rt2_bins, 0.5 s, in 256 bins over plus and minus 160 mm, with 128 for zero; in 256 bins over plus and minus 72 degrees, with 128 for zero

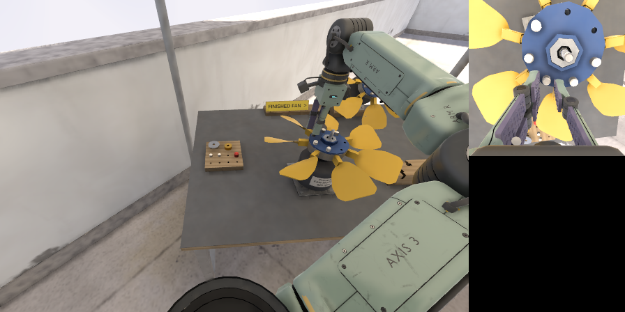R 716 -298 216, 0 0 -100, -98 19 0, 20. Base. Camera 239 -6 559, 72 -5 -69, -7 -100 0

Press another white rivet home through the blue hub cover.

0 154 212 128 128 128 142 206 128 128 128
